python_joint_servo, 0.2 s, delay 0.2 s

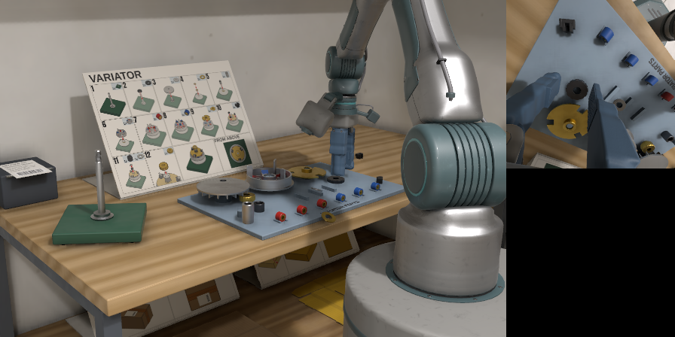R joints 34 35 99 2 51 -56, 488 -299 45, -5 7 -100, -35 93 8, 49. Torso joints 107. Base. Camera -404 795 460, 71 -65 -28, -68 -74 1
arm.servo_j([0.593, 0.606, 1.723, 0.041, 0.888, -0.983])
arm.gripper.move(0.049)
torso.move(0.107)
base.move(0.000, 0.000, 0.000)

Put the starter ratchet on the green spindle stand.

arm.servo_j([0.473, 0.730, 1.487, -0.231, 1.268, -0.750])
